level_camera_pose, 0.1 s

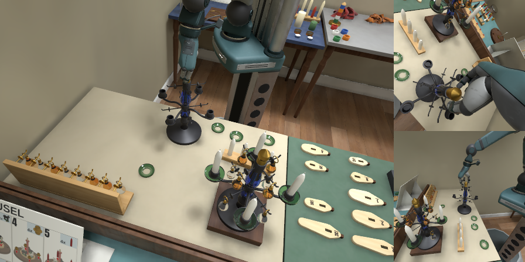R 4 489 713, -6 92 40, -12 39 -91, 22, tips 15 21 124, 15 73 125, 6 43 74. Base. Camera 785, 6 73 68, 100 -8 0
R501622428494592540488539409022t500500500i500500500m500500500 B500500500

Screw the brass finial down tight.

R501622428489591540494539408021i500500499
